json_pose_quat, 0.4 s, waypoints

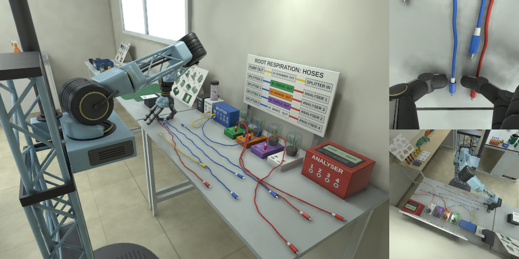R 570 563 8, -5 9 -100, -100 0 5, 22, tips 0 -24 158, 30 125 157, 0 22 160, -30 125 157. Base. Camera -23 -839 659, 46 78 -43, 86 -51 0
{"arm": {"position": [0.570, 0.563, 0.008], "rotation": [0.013, -0.705, 0.708, 0.048], "gripper": 0.022, "thumb": [0.000, -0.024, 0.158], "index": [0.030, 0.125, 0.157], "middle": [0.000, 0.022, 0.160], "ring": [-0.030, 0.125, 0.157]}, "base": [0.000, 0.000, 0.000]}

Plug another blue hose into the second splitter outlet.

{"arm": {"position": [0.570, 0.563, 0.002], "rotation": [0.014, -0.705, 0.707, 0.047], "index": [0.030, 0.124, 0.157]}}
